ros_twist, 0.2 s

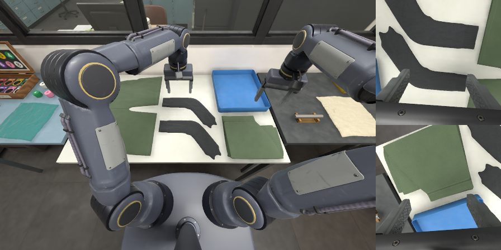R 410 -327 1071, 0 0 -100, 25 97 0, 87. L 509 37 1031, 0 0 -100, 0 100 0, 88. Base. Head 0 58. Camera 42 -1 1473, 53 0 -85, 0 -100 0

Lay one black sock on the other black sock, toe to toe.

right_twist: {linear: {x: 0.097, y: 0.180, z: -0.118}, angular: {x: -0.01, y: 0.03, z: -0.58}}
right_gripper: {position: 0.080}
left_twist: {linear: {x: 0.125, y: 0.084, z: -0.087}, angular: {x: 0.00, y: 0.04, z: 0.00}}
left_gripper: {position: 0.081}
cmd_vel: {linear: {x: 0.000, y: 0.000}, angular: {z: 0.00}}
head: {pan: 0.00, tilt: 0.00}
